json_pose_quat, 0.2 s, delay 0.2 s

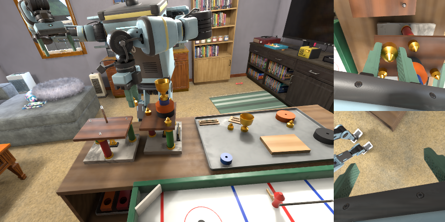R 361 -266 1200, 13 22 -97, 88 -47 1, 110. L 543 155 1034, 0 0 -100, -100 6 0, 26. Base. Camera 1020 423 1301, -82 -25 -52, -23 97 -10
{"right": {"position": [0.361, -0.266, 1.200], "rotation": [0.063, -0.849, -0.512, -0.114], "gripper": 0.110}, "left": {"position": [0.543, 0.155, 1.034], "rotation": [0.001, -0.685, 0.729, 0.001], "gripper": 0.026}, "base": [0.000, 0.000, 0.000]}

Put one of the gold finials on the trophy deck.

{"left": {"position": [0.524, 0.095, 0.989], "rotation": [0.000, -0.733, 0.680, 0.001], "gripper": 0.024}}
